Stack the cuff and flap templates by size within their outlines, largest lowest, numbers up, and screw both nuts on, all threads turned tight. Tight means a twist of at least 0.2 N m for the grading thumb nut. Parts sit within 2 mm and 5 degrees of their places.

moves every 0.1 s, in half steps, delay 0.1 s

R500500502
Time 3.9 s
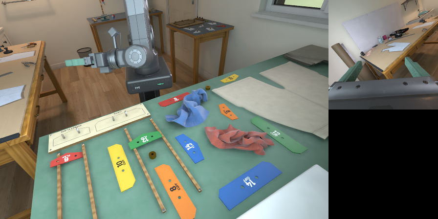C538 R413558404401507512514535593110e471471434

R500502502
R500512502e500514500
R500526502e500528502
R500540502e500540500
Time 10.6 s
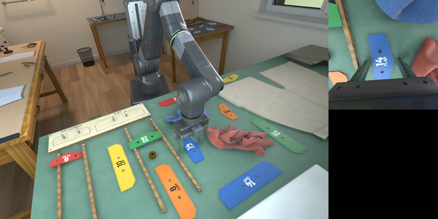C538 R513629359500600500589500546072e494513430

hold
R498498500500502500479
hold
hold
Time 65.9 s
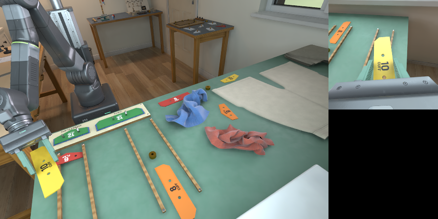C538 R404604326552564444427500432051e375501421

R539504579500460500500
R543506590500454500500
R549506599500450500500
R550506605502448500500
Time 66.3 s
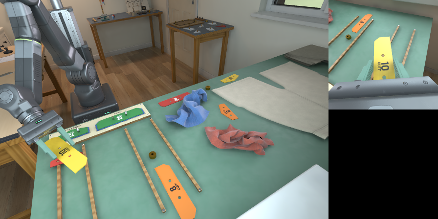C538 R412605341565564460448499415051e374499425

R550506607502446500500
R548506608500446498500
R549508610500446498500
R546508608502446500500
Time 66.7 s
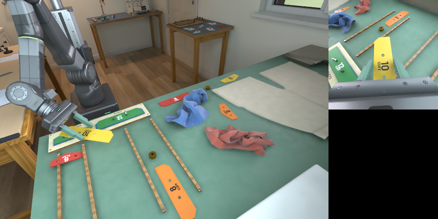C538 R423606364576564487483500401051e375498428

R544510604502446500500
R540512597500450500500
R535514587500456500500
R529514576502462500500
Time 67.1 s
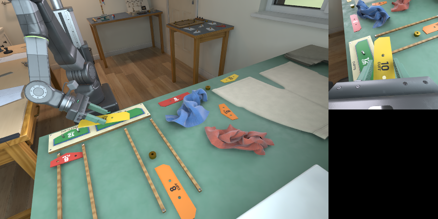C538 R432609386575564516522500402051e378498428

R522516561502470500500
R518518548500478500500
R514516536500488500500
R510512525
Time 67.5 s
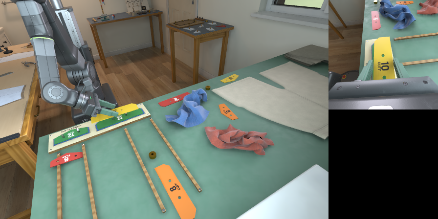C538 R437612399569564533543500410051e381499427

R504508512500498500500
hold
hold
R500498502
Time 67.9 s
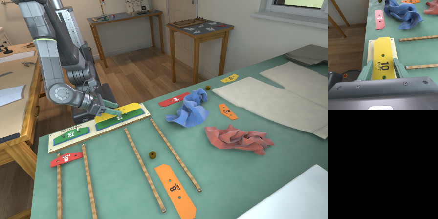C538 R439614402568564535546500411051e383499426

hold
R503504504
R503508504500498500500
R502508502
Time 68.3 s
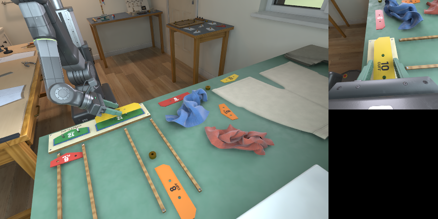C538 R439615403568564535546500411051e383499425

R500506500
R500506502
R500508502
R500510502
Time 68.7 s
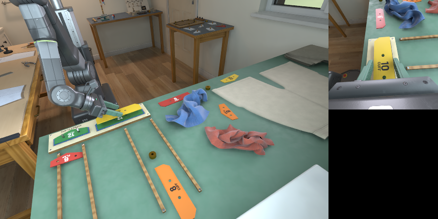C538 R439617403568564536546500411051e383500424

R500512500
R500514500
R500514502
R500516502
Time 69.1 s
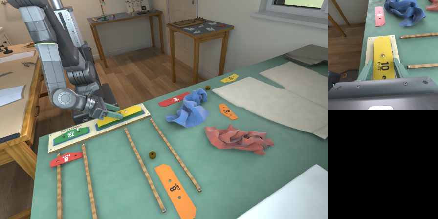C538 R439620403568564536546500411051e384501421

R500516502
R500510502
R500506502
hold
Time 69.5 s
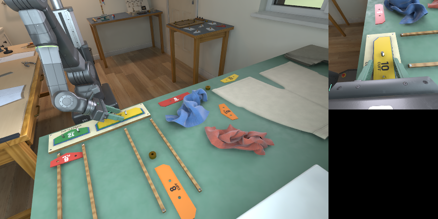C538 R439622403568564536546500411051e385503418

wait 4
R498500502
hold
hold
hold
R500500502500500500511
hold
hold
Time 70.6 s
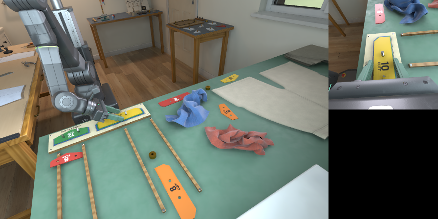C538 R439623403568564536546500411051e384503418

hold
hold
R500498500
hold
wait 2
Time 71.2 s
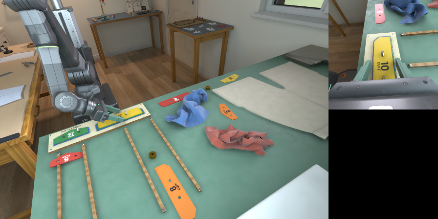C538 R439623403568564536546500411062e385503418

R503482504
R507464505
R523452514498498500500
R540450524
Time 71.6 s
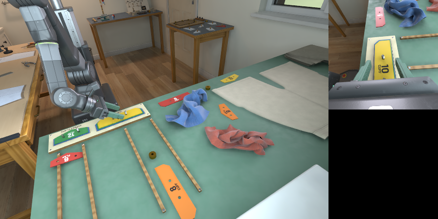C538 R440618403568564536546500411062e384501421

R563456536500498500500
R581468545500498500500
R591480550
R594488551498498500500
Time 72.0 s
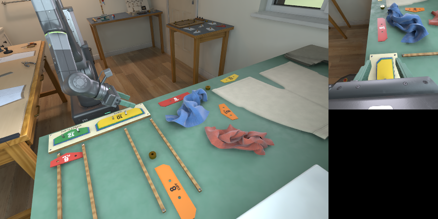C538 R455610412567565537548500412062e389497433

R594494551
R594498551500498500500
R594500551500498500500
R594500551500498500500
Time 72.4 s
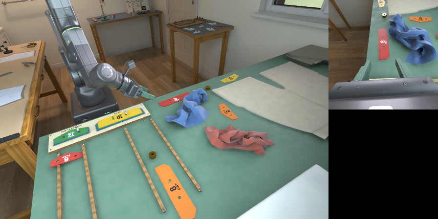C538 R476608423565566537550500413062e399497438

R594500551500498500500
R594500551
R593500549498498500500
R593500549
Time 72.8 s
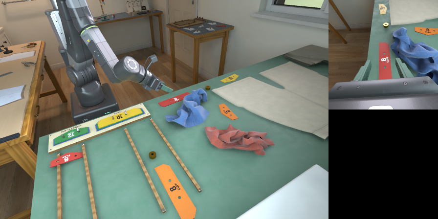C538 R496608434564566538551500414062e410499442

R593500549500498500500
R594500551500498500500
R595500549
R594500551498498500500
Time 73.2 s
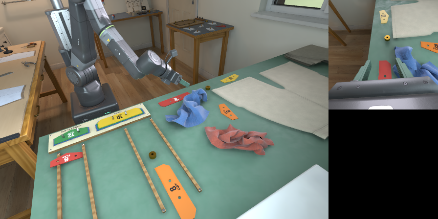C538 R516609445563567539553500415062e421502446

R593500549
R593500549500498500500
R593500549500498500500
R593498549
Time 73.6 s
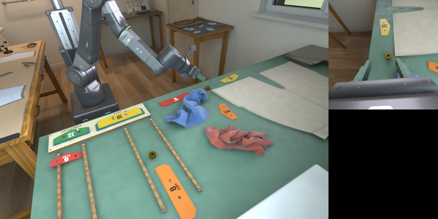C538 R537609456562568540554500416062e433508449

R593498549498498500500
R593500549
R593502549500498500500
R591506550500498500500
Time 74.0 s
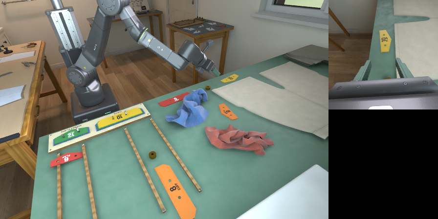C538 R557609467561569540555500417062e445516453

R587512546500498500500
R582516541500498500500
R569522537
R558526529
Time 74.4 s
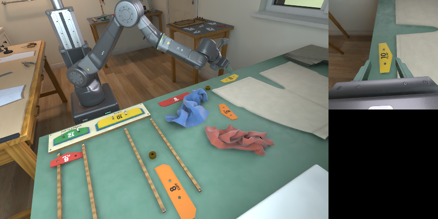C538 R576612477559569541556500417062e458529456

R542528523500498500500
R529528515
R518524509
R509516507
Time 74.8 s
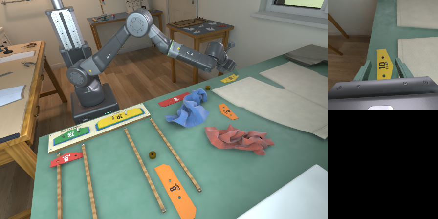C538 R585618482558570541557501418062e467539457

R503508504
hold
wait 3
R496496501
R496494499
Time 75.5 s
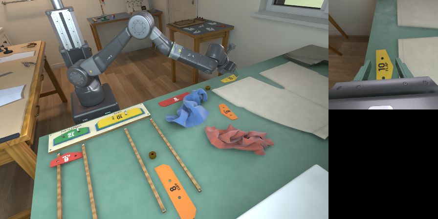C538 R586620483559570541557500418062e468542458

hold
hold
hold
R498510500
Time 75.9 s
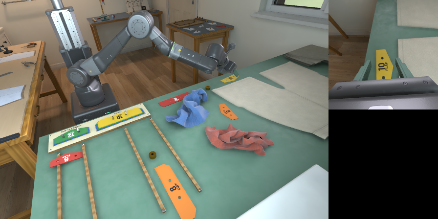C538 R586620482559570541557500418062e468541457

R498522502500500498500
R500528502
R500526502
R500520502
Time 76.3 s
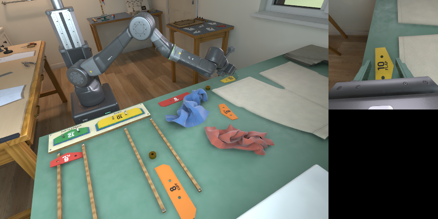C538 R586625482559569541557500418062e469543458

R498512502
hold
hold
R498500500
R498500500498500500483
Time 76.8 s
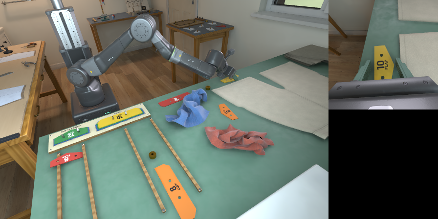C538 R586627483559569541557500418062e470545458

hold
hold
hold
hold
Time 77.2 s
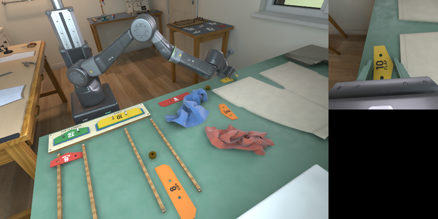C538 R586627483559570541557500418051e470545458

hold
R498500500500500498492
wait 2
R498482498500502500500
R496462499500504498500
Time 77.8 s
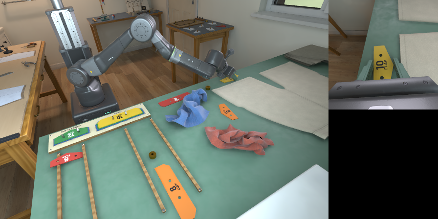C538 R586627483559569541557500418051e470545458

R491436495503510495500
R484424490507518495500
R464420480510526496500
R444424469512532500500
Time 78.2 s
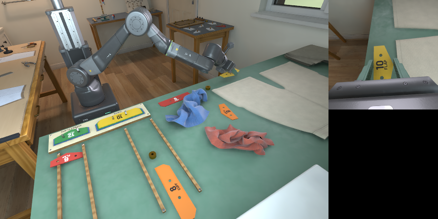C538 R585616481564567538551501414051e465537459

R426440458512534502500
R415460451511536506500
R410478448512536508500
R408490448510536509500
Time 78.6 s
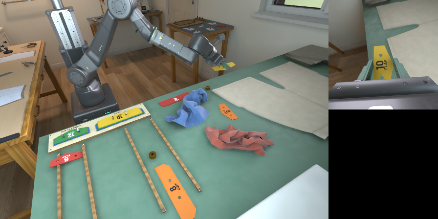C538 R570603473571565527528510404051e450519459

R406498447510538509500
R406500449508538509500
R406502449508536509500
R406502447507536507500
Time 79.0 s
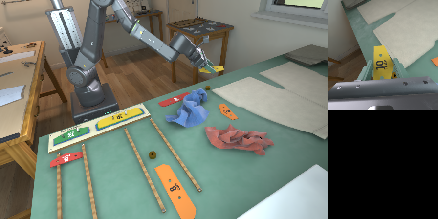C538 R551602461573567512500518402051e435508460

R406502445505538505500
R404502445503538506500
R404504445503538506500
R406504445503538506500
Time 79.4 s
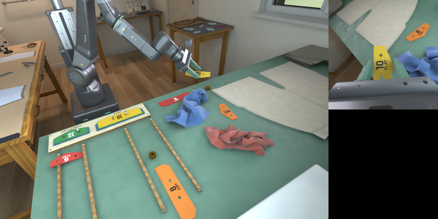C538 R531602450571570495472521406051e422500461

R406504447503538506500
R404504447503538504500
R404502445501538504500
R404502445501540504500
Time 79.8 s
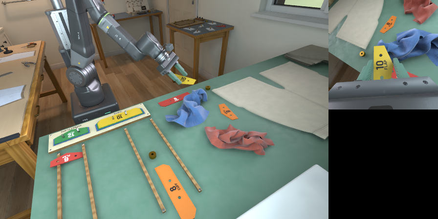C538 R510602438565573478447523418051e409495462

R406502447501540504500
R406500447500538502500
R408500446498538502500
R408500448498540502500
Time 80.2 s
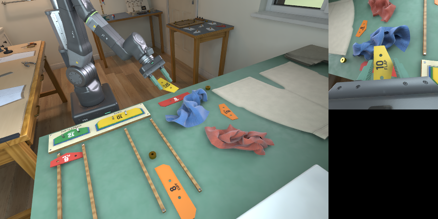C538 R490602427554574461425522437051e398492464

R404502447498542502500
R399500444498544502500
R397500444498546502500
R398498446499546504500
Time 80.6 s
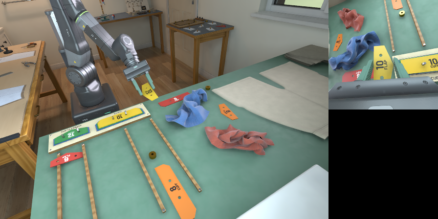C538 R469603415539575446410520463051e389491465

R397498444497548505500
R395500444497550505500
R396500446496552503500
R396498446496554503500
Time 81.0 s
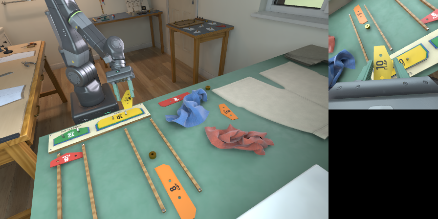C538 R446603404516575436402518496051e383490466

R396498448497556505500
R396500448499558506500
R399502452499558506500
R401504454499558508500
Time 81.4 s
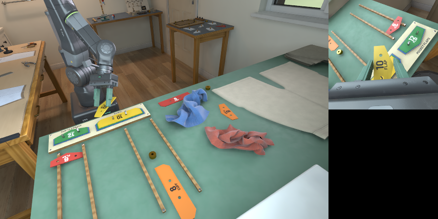C538 R423603393487574434408515535051e383490465

R406510457500558510500
R410516460502558512500
R419524467504552513500
R433528473504546513500
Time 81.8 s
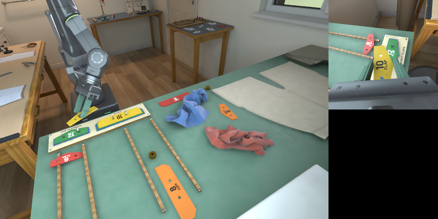C538 R402605384456573447430509571051e390491457

R448532478504536512500
R463534484506526509500
R474530488505514507500
R485524492
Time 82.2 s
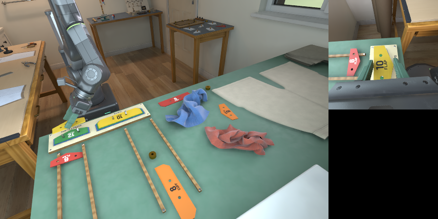C538 R390612380438570465452501588051e400496444

R493514497500502500500
hold
hold
hold
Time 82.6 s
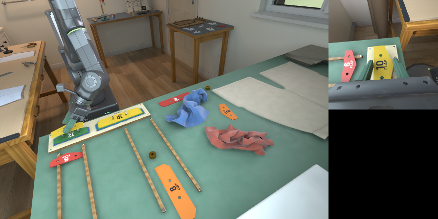C538 R388615378436569467454500589051e402497439

hold
hold
R502500500
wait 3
R500504502498498500500
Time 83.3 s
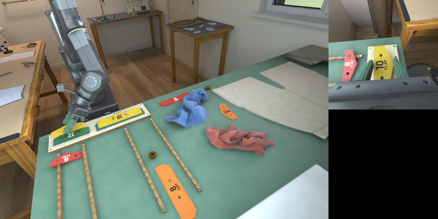C538 R388615378436569467454500589051e402497439

R502510502
R502510500
R500508500
R500510500500498500500
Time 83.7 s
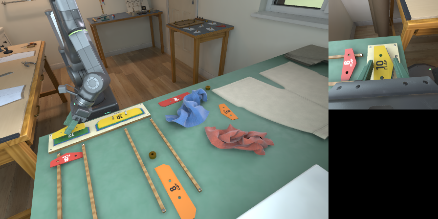C538 R389617378436569466454500589051e404498438

R500512502
R498514502500500500500
R498516500
R498516500
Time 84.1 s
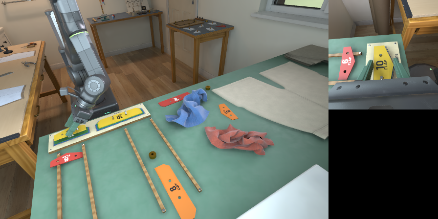C538 R389620378436569466453500588051e405499436

R500514500
R500510500
R500506500
hold
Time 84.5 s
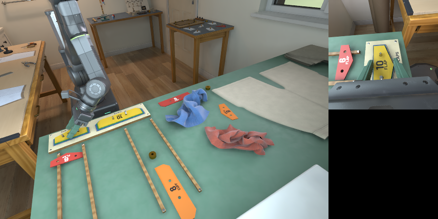C538 R389623378436569466453500588051e407501433

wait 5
R500500500500500500511
hold
hold
hold
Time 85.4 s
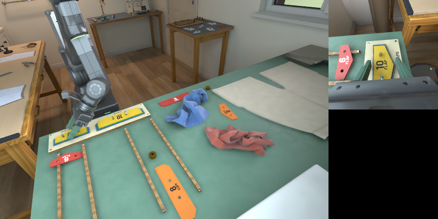C538 R389623378436569466453500588062e408501433

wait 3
R502482502500498500500
R508462497500496500500
R524450486500486498500
R542448473500476498500
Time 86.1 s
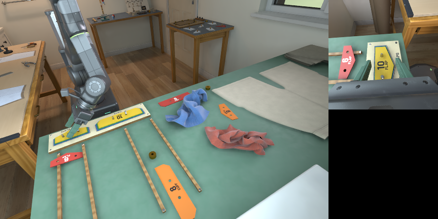C538 R390619378436569465452500588062e405499436

R566456459500468500500
R583470448502462500500
R590482443502462498500
R592490442500462498500
